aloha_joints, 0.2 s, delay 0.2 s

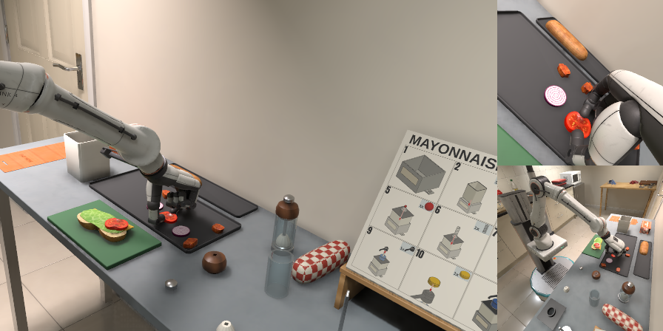R joints -17 19 105 4 22 -19, 664 224 4, 0 0 -100, 92 39 -1, 13, tips 25 42 154, 25 91 157, 9 63 91, -14 59 81, -31 59 73. Torso joints 375. Base. Camera 176 -710 632, 57 72 -40, 80 -59 8
[-0.302, 0.333, 1.840, 0.073, 0.387, -0.338, 0.10, 0.025, 0.042, 0.154, 0.025, 0.091, 0.157, 0.009, 0.063, 0.091, -0.014, 0.059, 0.081, -0.031, 0.059, 0.073, 0.375, 0.000, 0.000, 0.000]

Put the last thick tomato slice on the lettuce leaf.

[-0.360, 0.192, 1.928, -0.079, 0.441, -0.165, 0.06, 0.024, 0.045, 0.153, 0.025, 0.088, 0.155, 0.009, 0.062, 0.095, -0.014, 0.059, 0.084, -0.030, 0.058, 0.076, 0.375, 0.000, 0.000, 0.000]
